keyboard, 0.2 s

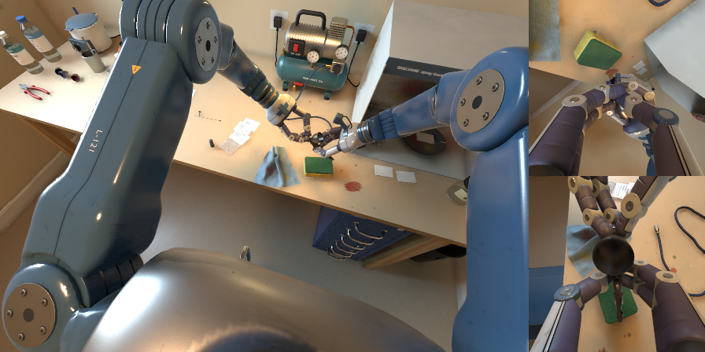R 168 562 435, -61 74 27, 37 -3 93, 1, tips 0 -9 145, 12 9 146, -12 10 145. L 124 528 456, 71 64 -28, 65 -47 60, 0, tips 0 6 144, 12 2 142, -12 -8 147. Camera 676, -1 86 51, 100 1 0

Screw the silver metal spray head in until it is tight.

R> x1 L> i4 e4 l2 index 0 1 0
